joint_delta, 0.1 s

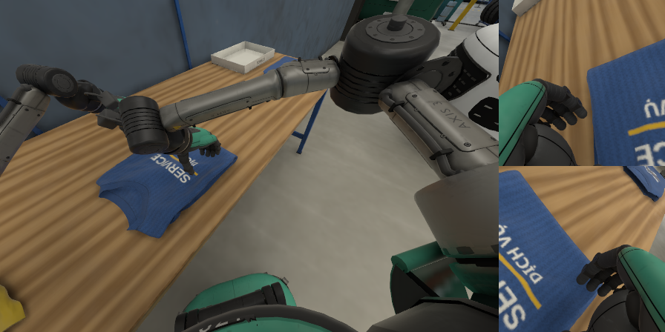R joints 109 12 -103 105 -114 98 -56, 468 24 96, -1 0 -100, 85 -53 -1, 56, tips 15 11 125, 21 82 126, 4 82 126, -13 82 122, -28 84 109. L joints 61 36 -37 87 58 -75 -4, 626 180 93, -1 0 -100, -84 55 1, 56, tips 15 -11 124, 21 -82 125, 4 -83 125, -12 -83 121, -28 -85 109. Torso joints 206. Base. Head -15 42. Camera 153 -22 447, 59 -19 -78, -26 -97 4

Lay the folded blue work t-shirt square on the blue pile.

R501512493493492491489501t500500500i500500500m500500500r500500500l500500500 L527460484458480506502501t500500500i500500500m500500500r500500500l500500500 B500500500
